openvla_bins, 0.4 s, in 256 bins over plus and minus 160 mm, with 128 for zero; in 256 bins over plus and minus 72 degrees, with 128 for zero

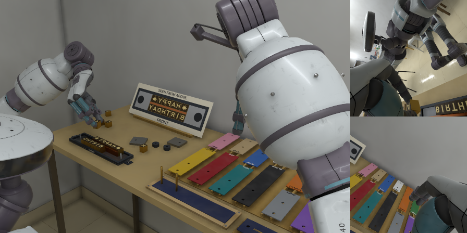R 173 1 725, -1 92 38, 64 -29 71, 119, tips 21 -14 152, 30 130 154, 6 130 155. L -267 12 1122, 54 83 13, 23 -29 93, 8, tips 22 -38 153, 24 -77 154, 9 -56 79. Base. Camera 562, 1 -92 -38

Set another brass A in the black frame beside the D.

128 128 128 128 128 128 255 128 128 128 128 128 128 128 128 128 106 120 148 128 142 134 0 128 128 128 128 128 128 128 128 128 128 128 128
